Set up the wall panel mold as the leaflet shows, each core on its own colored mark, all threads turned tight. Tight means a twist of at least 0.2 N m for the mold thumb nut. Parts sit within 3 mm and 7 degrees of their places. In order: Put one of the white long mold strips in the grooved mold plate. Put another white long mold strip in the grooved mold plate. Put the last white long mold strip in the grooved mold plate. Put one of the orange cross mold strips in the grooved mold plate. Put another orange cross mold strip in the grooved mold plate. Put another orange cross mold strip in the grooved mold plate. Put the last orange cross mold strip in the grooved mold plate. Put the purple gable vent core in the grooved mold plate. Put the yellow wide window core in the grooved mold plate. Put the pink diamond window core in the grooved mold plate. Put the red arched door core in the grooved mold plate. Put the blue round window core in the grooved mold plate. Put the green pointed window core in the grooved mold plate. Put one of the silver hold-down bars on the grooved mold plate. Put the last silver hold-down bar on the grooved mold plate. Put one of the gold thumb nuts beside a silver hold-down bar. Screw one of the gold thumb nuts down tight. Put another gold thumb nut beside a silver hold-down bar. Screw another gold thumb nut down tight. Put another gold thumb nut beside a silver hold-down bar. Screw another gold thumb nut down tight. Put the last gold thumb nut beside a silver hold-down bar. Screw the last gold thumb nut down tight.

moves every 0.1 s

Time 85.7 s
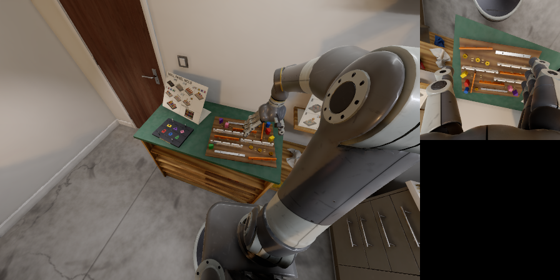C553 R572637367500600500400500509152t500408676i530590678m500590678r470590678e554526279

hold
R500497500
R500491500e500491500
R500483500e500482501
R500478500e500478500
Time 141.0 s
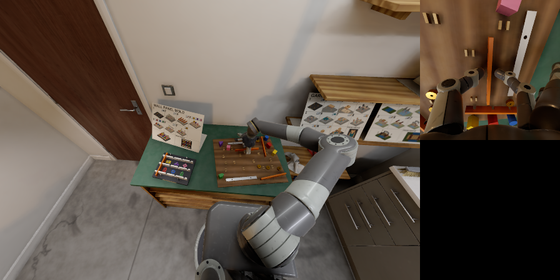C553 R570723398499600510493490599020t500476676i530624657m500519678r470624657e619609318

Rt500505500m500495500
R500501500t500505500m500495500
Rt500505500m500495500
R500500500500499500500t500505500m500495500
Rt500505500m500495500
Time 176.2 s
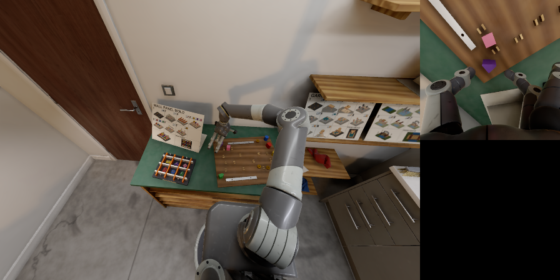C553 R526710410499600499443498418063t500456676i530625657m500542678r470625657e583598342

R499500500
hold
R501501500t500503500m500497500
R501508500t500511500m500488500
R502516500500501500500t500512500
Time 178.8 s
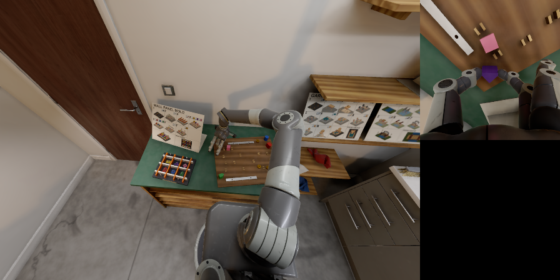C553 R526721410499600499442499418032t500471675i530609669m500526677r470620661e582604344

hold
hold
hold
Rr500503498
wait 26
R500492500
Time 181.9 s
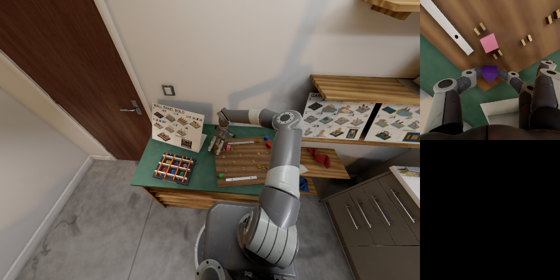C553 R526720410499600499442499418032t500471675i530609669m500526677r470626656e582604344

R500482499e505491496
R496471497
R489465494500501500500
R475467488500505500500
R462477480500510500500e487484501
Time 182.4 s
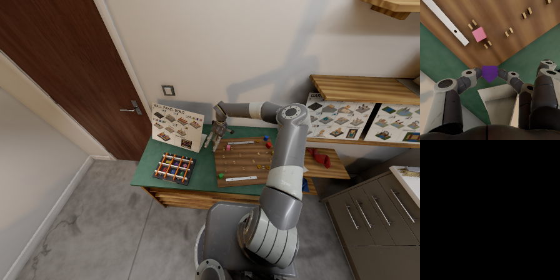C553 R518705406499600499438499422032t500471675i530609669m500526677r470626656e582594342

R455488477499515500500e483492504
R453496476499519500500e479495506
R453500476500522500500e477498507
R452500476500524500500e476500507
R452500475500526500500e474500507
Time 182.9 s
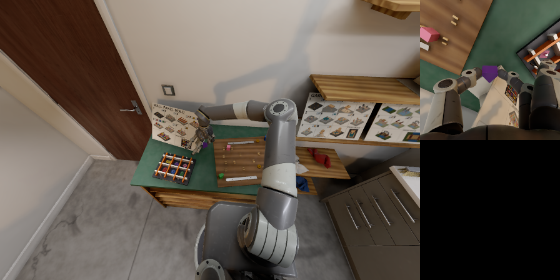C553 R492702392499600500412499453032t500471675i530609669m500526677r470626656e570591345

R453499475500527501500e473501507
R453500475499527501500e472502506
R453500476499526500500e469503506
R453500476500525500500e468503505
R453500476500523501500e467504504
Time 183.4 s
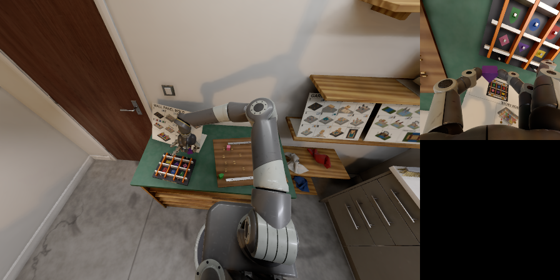C553 R466703379499600500400499501032t500471675i530609669m500526677r470626656e553592349

R453501475500520501500e465506503
R453503476500517500500e464507501
R458509478500511500500e466511501
R466515482500505501500e471514501
R480518489e482513501
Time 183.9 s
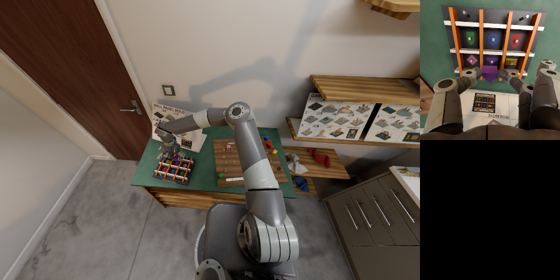C553 R444708367499600500403499524032t500471675i530609669m500526677r470626656e534597349

R492516496e492510501
R498509499e498506501
Re501503501
hold
hold
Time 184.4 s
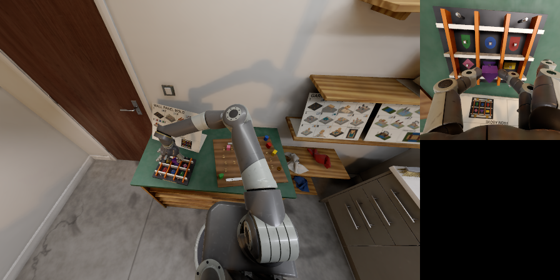C553 R442711367498600500403499524032t500471675i530609669m500526677r470626656e531600350

R501506501501501500500
R501511501
R501511500
R501508500
R501507500
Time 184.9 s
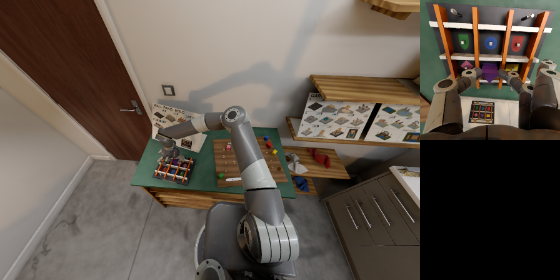C553 R443716367499600501403498524032t500471675i530609669m500526677r470626656e531603350

R500506500
R500504500
R500503500
hold
hold
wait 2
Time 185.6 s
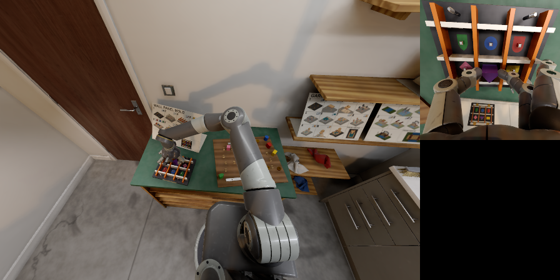C553 R443718367499600501403499524032t500471675i530609669m500526677r470626656e530604350

Rt500507498i500502499m500489496
Rt500499500i500501500m500499500
R500499500t500498500m500501500
Rt500497500m500502500
R501498500t500497500m500503500
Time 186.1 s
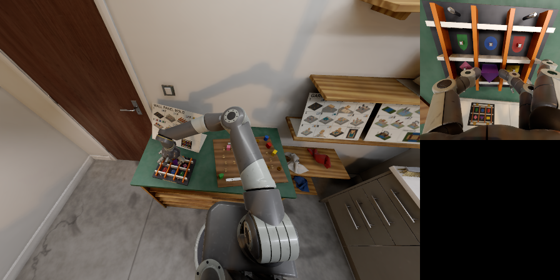C553 R443718367499600501403499524037t500468675i530609669m500529678r470626656e530604350

R501496500
Ri500502498m500502500
Rt500499500i500508494m500502500r500499501
Rt500499500i500507495
Ri500515489
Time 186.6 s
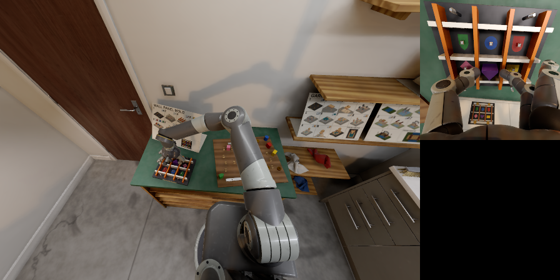C553 R443717367499600501403498524042t500466676i530613667m500532678r470626656e530603350

R500498500t500497500i500510492m500503500
R500492499i500509492
R503484500e506494500
R516481502i500504496
R531482504i500505496
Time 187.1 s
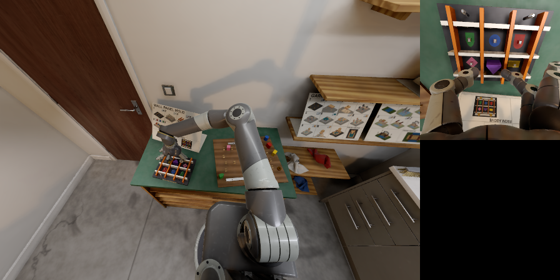C553 R448710367498600501403498524047t500464676i530621660m500535678r470625656e535599350

R544488506
R551495506e543488498
R553499507499502499500i500501499e545491496
R552500507499503500500e543492494
R552500506499503500500e542491491
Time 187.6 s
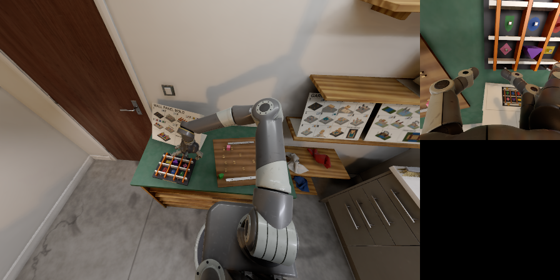C553 R475708371498600501404498527047t500464676i530625657m500535678r470625656e558592348

R552500506500504499500e542491489
R552500507500505499500
R552500507499506500500
R553501507499506500500e539494484
R553500507500506500500e538495482
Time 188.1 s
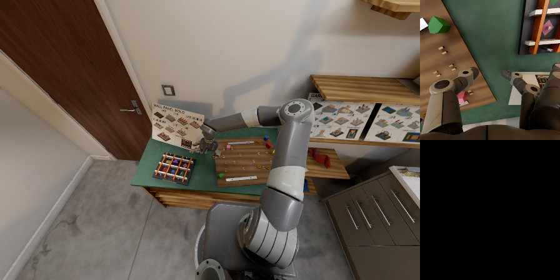C553 R504708375498600501407498537047t500464676i530625657m500535678r470625656e581588340

R552500506500506500500e536494480
R552500506500507500500e533494479
R551500506500507500500e531495479
R552500507500507500500e530496478
R552500507500507500500e528497478
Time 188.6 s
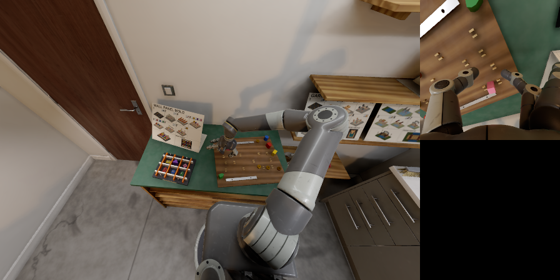C553 R533708378497600502413496548047t500464676i530625657m500535678r470625656e600585328

R552500507500507500500e526498477
R552500507500507500500e524498477
R552500506500507500500e522499478
R552500506500506500500e520500479
R552500507500506500500e519501479
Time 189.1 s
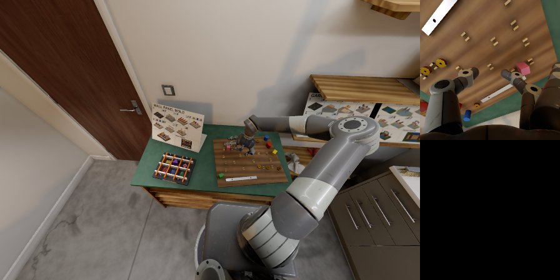C553 R562708382496600502419496559047t500464676i530625657m500535678r470625656e613584316

R552500507500507500500e517502481
R552500507500506499500e516503482
R552500506501505499500
R552500506501505500500
R552500507500505500500
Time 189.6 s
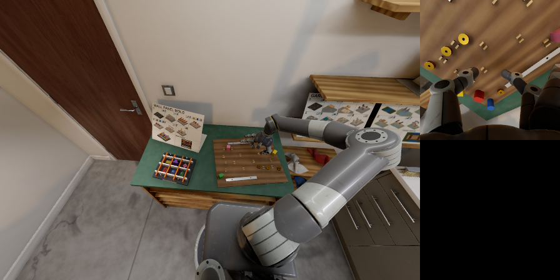C553 R591708386496600503426495567047t500464676i530625657m500535678r470625656e622586305

R552500507500504500500e511509488
R552501507500503500500e511512489
R551501506e508510492
R547502506500501499500e506510495
R539504505
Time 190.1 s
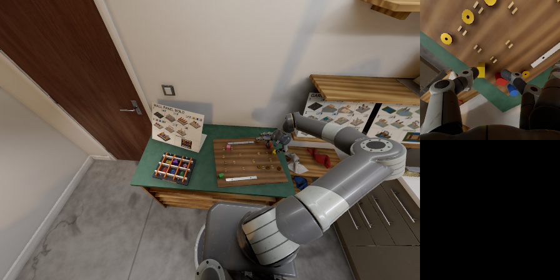C553 R619708389496600503429495570047t500464676i530625657m500535678r470625656e627592300

R527506503
R515506502
R505504501
R501501501
R500500500
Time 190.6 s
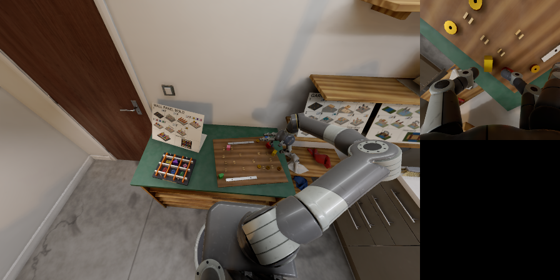C553 R625710390496600503429495570047t500464676i530625657m500535678r470625656e628595301

hold
R500502499t500504500m500496500
R501509499t500511500m500488500
R501516499t500511500
R501518499t500511500m500488500
R500517500t500504500m500497500
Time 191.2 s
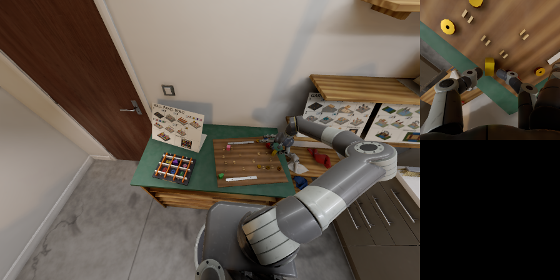C553 R625716389496600503429496570026t500474676i530625657m500523678r470625656e628598302

R500513500t500504499i500498502m500493498r500498501
R500509500t500502500i500499500m500497500r500499500e502508500
Rt500504500m500496500
Rt500502499m500497499r500501500
Rt500507497i500499500m500488495r500498502
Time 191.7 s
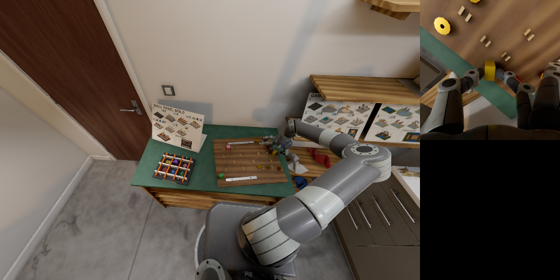C553 R625721390497600503429495570019t500477676i530620661m500519678r470624657e628601302

R499500500500501500500t500512495i500497502m500480491r500494505
R500500500500500500500t500514495i500495504m500480491r500493506
Ri500495503m500480491r500492506
Ri500497502m500480492r500492506
R500499500500501500500i500498501r500492506
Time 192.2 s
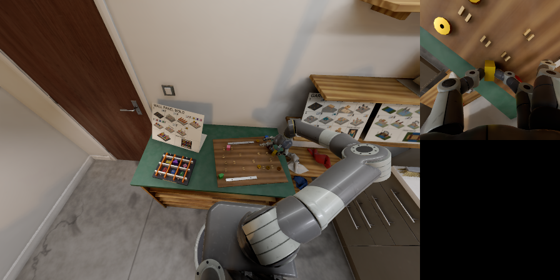C553 R625721390497600503429495570016t500478675i530608670m500518677r470615665e629601302

R500493500r500492505
R499485499i500502499r500492505
R493475498r500492505
R485469497500499500500r500492505
R470473494r500492504e497478493
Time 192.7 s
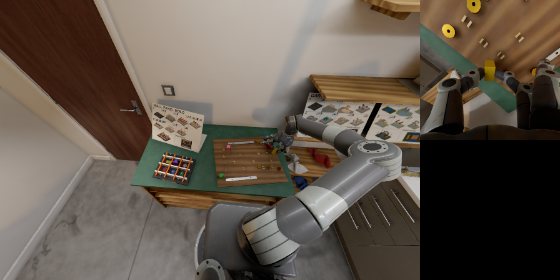C553 R622711389497600503429495570016t500478675i530606671m500518677r470603672e627593300

R457483490500500500500r500493503
R450492489500502500500
R448498489500504500500r500496502e492487505
R447500489499508501500e492491507
R449500489499513501500e490491509
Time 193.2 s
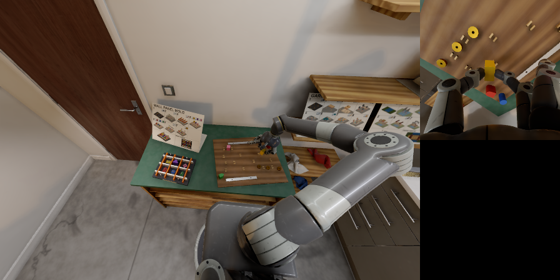C553 R595706383497600504434495575016t500478675i530607671m500518677r470595676e624585301

R449499489500517501500e489491511
R447499488500519501500e488492513
R448500488500520500500e486493516
R448501489500521501500e484495518
R448500489500522501500e482496520
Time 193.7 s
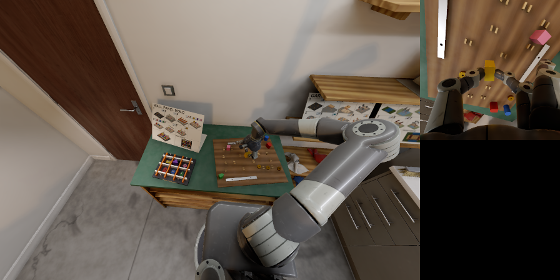C553 R566706377498600505466495594016t500478675i530607671m500518677r470594677e616580309

R449499489499523500500e481498521
R448499489499522501500e479500523
R448500489500521501500e478501523
R448500490500519500500e476503525
R448500490500518500500e474505525
